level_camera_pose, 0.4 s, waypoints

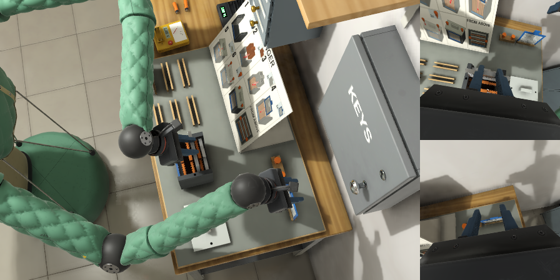R 199 1291 308, 68 72 17, 24 0 -97, 43. L -93 1274 438, 64 74 19, 23 5 -97, 27. Camera 1499, -3 94 34, 100 3 0
R550823327568572517524500403043 L477818359564574519523505403027

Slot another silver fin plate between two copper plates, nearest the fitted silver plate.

L476829361565574516523500403019
